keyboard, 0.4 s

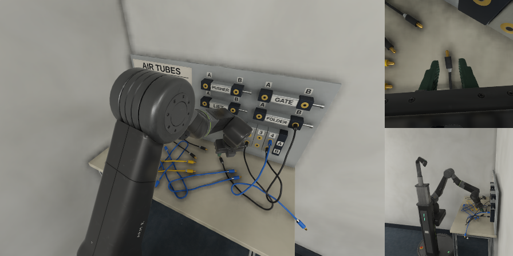R 143 551 534, -6 91 42, 99 0 14, 32. Base. Head -63 37. Camera 1417, 0 60 80, 100 0 0

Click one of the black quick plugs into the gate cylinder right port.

> a1 f20 s1 i3 q2 j1
